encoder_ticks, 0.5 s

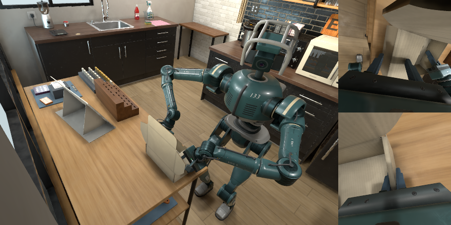R joints 86 53 -113 114 40 -57 81, 497 -223 26, 54 1 -84, 1 -100 0, 9. L joints 77 29 -86 91 89 -64 62, 487 13 81, 4 -44 -90, 2 -90 44, 59. Torso joints 369. Base. Camera 992 423 875, -53 -60 -60, -78 62 7
3022,2653,763,3349,2506,1404,2970,9,2920,2374,1074,3089,3060,1317,2748,59,369,0,0,2048

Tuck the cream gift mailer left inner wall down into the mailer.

3006,2656,760,3347,2465,1418,2988,7,2985,2249,922,3150,2723,1218,3045,56,368,0,0,2048
